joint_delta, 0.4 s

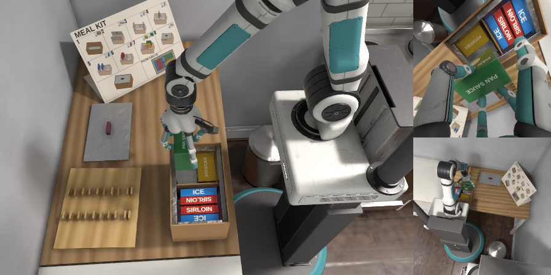R joints 3 8 134 0 37 -3, 428 -17 273, 1 -1 -100, 100 1 1, 62, tips 0 -38 147, 90 -29 145, 23 32 146, -23 32 147, -89 -29 145. Torso joints 892. Base. Camera 421 544 1112, -6 -56 -83, -100 6 3

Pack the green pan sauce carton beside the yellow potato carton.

R485516513507473515485t500509497i500500500m497492498r502493498l500500500 B500500500
